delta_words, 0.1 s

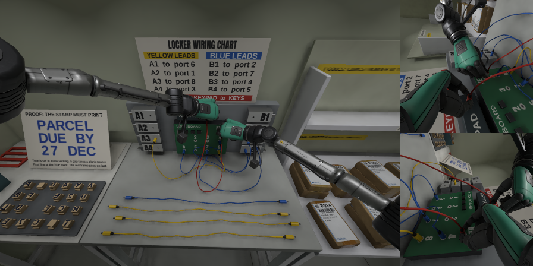R 94 435 535, -20 63 75, -94 -34 3, 2, tips 15 33 124, 16 55 125, 7 45 63, -10 42 57, -22 42 51. L 30 350 537, -1 66 75, -100 0 -2, 1, tips 15 -35 124, 16 -57 125, 7 -45 63, -10 -43 56, -22 -42 51. Base. Head 0 36. Camera 610, 0 63 78, 100 0 0

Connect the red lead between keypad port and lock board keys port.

R right 1 down 1 away 11 tipaway 0 close 2t500514496i502488495m500499501r500500501l500500500 L left 2 down 2 away 11 tipaway 0 close 1t500487496i502511496m500500500r500500500l500500500 B500500500 E501500
